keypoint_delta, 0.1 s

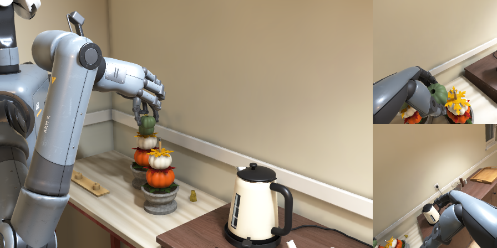R -114 210 943, 1 53 85, 99 10 -8, 96, tips 17 -13 122, 29 106 123, 6 107 125, -18 107 121. L -146 486 1623, 20 94 -27, -79 -1 -61, 55, tips 19 -14 126, 27 -85 126, 6 -87 125, -13 -40 67. Base. Camera 833, 0 29 96, 100 -1 0

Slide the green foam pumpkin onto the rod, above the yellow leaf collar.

R500500500t500500500 L501500499512500511488499493t501495500i500503500m500501500r500500500 B500500500
